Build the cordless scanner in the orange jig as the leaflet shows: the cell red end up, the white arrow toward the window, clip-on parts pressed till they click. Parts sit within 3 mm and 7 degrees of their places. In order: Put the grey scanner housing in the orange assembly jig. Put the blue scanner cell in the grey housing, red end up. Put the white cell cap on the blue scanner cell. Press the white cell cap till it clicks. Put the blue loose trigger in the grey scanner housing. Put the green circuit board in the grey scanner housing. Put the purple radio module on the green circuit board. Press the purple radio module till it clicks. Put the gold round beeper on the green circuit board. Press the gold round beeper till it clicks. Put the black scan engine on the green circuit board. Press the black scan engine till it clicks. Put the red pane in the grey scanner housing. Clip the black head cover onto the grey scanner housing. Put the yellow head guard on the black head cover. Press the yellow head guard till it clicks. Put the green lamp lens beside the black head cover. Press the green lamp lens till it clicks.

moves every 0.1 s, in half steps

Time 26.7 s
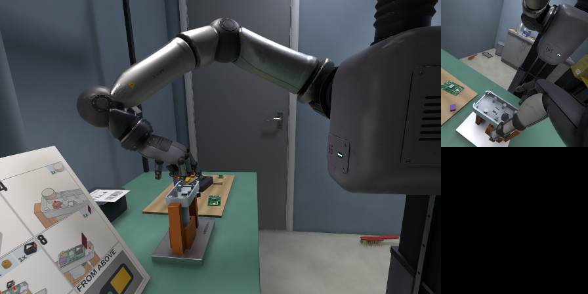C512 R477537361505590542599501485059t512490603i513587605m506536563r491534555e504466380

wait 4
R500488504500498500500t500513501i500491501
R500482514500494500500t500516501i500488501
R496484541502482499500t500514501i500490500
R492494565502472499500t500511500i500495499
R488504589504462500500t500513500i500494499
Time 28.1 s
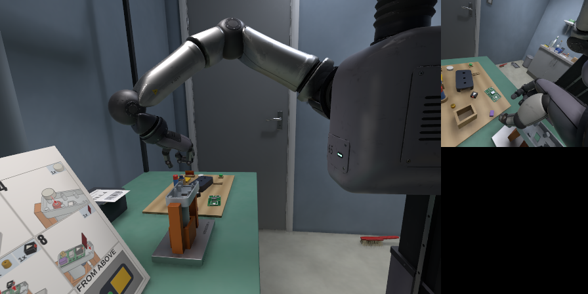C512 R471538389487589543596501527021t513516605i513563605m506536563r491534555e509462392

R487510606506454501500t500503499i500495499m500501500r500499500
R487510606506454501500t500499500i500502500
R487512606506454501500m500500501r500500501
R486512607504452502500
R484518608504452502500
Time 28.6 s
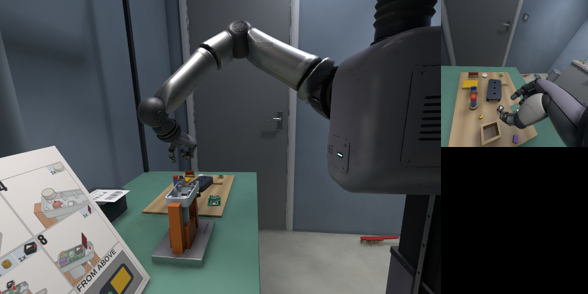C512 R468541413472588539581500559018t513518604i513561605m506537562r491534556e516460403

R481528607504454502500
R477550593504464502500
R476566573503474501500
R479566545501486502500
R484552523
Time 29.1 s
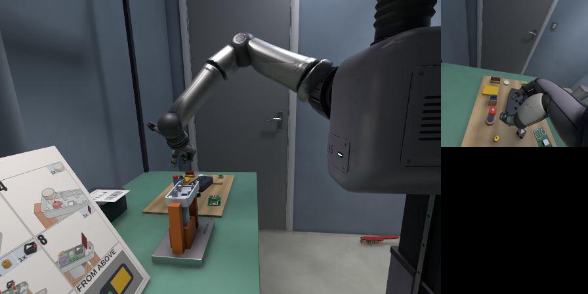C512 R462551431462587532564499577019t513518604i513562605m506536562r491534556e518465411

R491528508
hold
hold
hold
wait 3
R499502498
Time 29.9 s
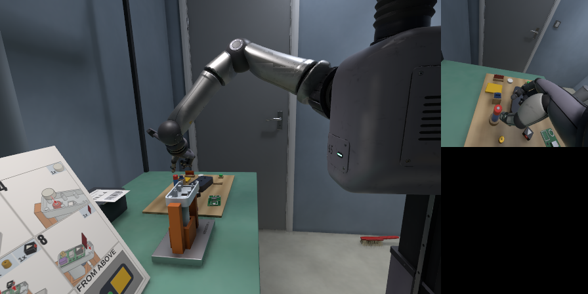C512 R461555433461587531563500577019t513518604i513562605m506536562r491534556e516467411

R498506501
R493516504500498500500
R490524507
R487530509
R487530509
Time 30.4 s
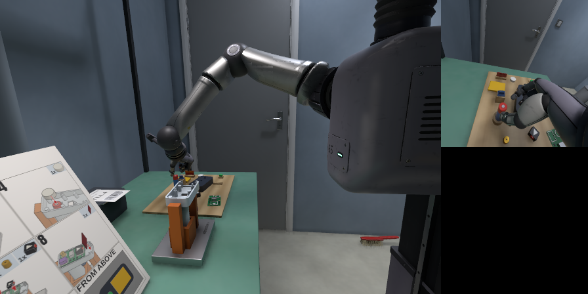C512 R459560435461587531563500578019t513518604i513562605m506536562r491534556e514472411

R488524508
R493516504
hold
hold
hold
Rt500505500i500498500
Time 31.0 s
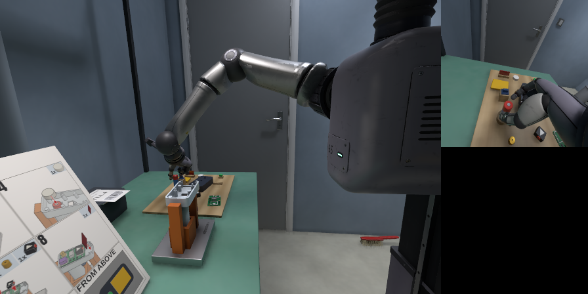C512 R458563435461587531563500578018t513518604i513562605m506536562r491534556e512474411

Ri500497500
Rt500505500i500497500
Rt500504500i500497500
Rt500504500i500497500
Rt500504500i500497500
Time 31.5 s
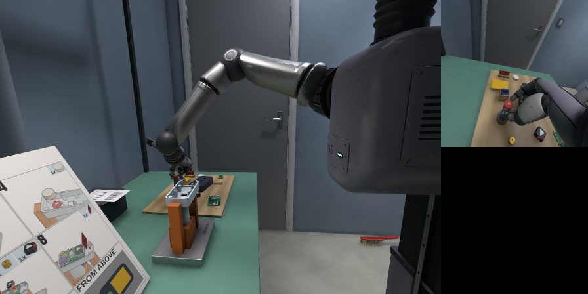C512 R458563435461587531563500578009t513525604i513557605m506536562r491534556e512474411

Rt500504500i500497500
Rt500504500i500497500
Rt500504500i500497500
Rt500502499i500499500
Rt500507497i501494498m500500498r500500498
Rt501512496i502488497m500500497
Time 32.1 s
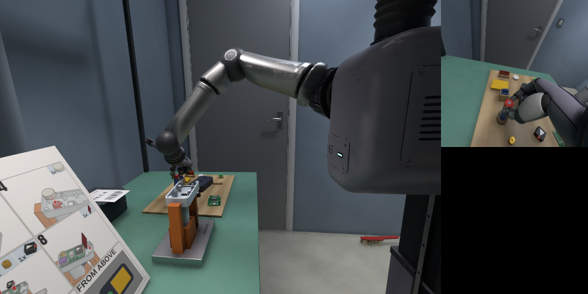C512 R458563435461587531563500578005t513528604i513555605m506536562r491534555e513474411

Rt501513496i502487496r500500497
R501498497m500500497
Rt501513496i501487496m500500497r500500498
Rr500500498
Rm500500497r500500498
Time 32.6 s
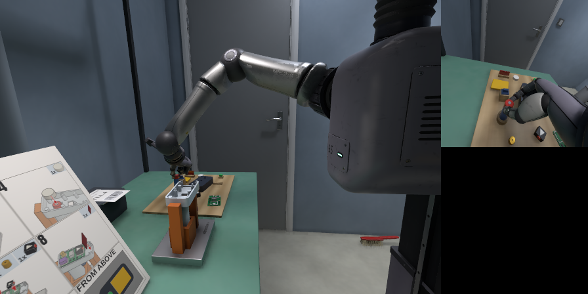C512 R458563435461587531563500578003t513529604i513554605m506537557r491534552e512474411

hold
Rm500500497r500500498
R501492497
R501486497
R502472499m500501499r500501498
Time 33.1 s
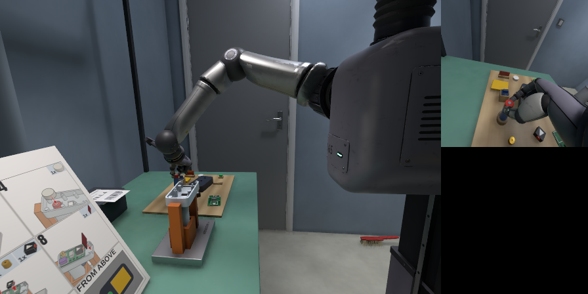C512 R457562435461587531563500578003t513529604i513554605m506537554r491534549e513473411

R503456498
R504426495
R504400488500498500500
R508382471502494499500r500501499
R513380451502490499500
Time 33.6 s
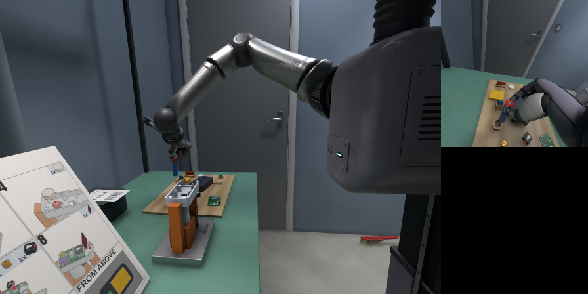C512 R458544433461587530561500579004t513529604i513554605m506538553r491536547e519464411

R519392426503484501500
R525410405503480501500
R530434388502476499500
R534454376503474498500
R535470370503472498500
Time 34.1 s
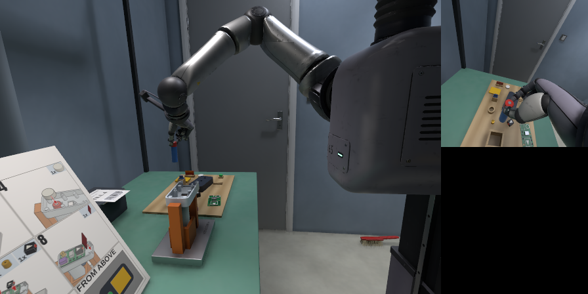C512 R464528411456586525547498588004t513529604i513554605m506538553r491536547e527450406

R536476367504470500500
R534480368503470501500
R535480366502470499500
R534480368502472499500
R536480367502472499500
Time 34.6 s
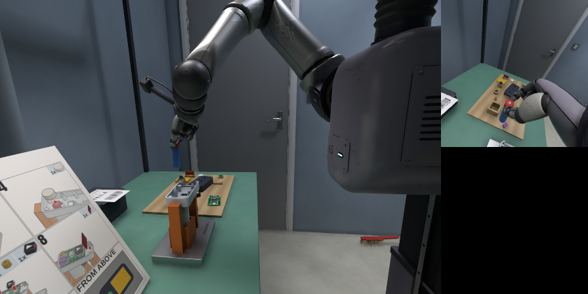C512 R471523383451586517527496596004t513529604i513554605m506538553r491536547e528444395

R534486368503472501500
R533498371503472501500
R526530393502476499500
R520558420500482500500
R511568457
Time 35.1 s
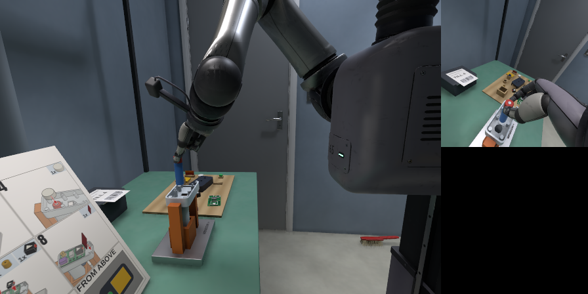C512 R477528359449585510510494599004t513529604i513554605m506538553r491536547e524442380

R504554481
R502530496
R502512499
hold
hold
hold
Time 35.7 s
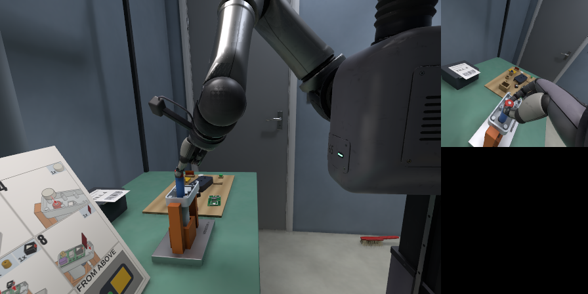C512 R478533358448585509509495599004t513529604i513554605m506538553r491536547e520445377

hold
hold
R500500500
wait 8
R500500500502498499500
R498500501502498496500
hold
R499502498
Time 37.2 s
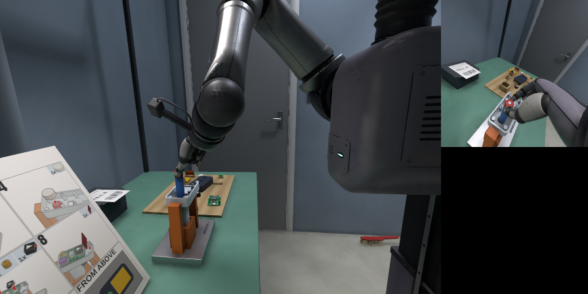C512 R477534359450586509508494600004t513529604i513554605m506538553r491536547e520446377

R499504498
R501508497
R502510499
R502512499
R500514500
